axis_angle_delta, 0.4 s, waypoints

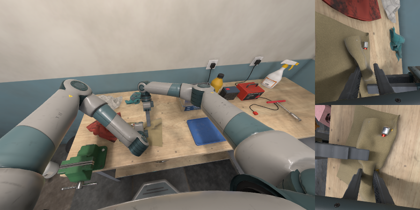R 537 -5 938, -50 0 -87, 87 1 -50, 29. L 516 49 946, 76 1 -65, 65 0 76, 35. Base. Head -8 48. Camera 135 -11 1579, 66 -9 -75, -14 -99 0

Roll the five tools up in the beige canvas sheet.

right position: 0.0 0.0 0.0; rotation: -0.26 -0.92 0.28 0.1; gripper: 2.9
left position: -0.9 0.0 0.8; rotation: 0.47 -0.78 0.42 0.1; gripper: 3.4
base: 0.0 0.0 0.0
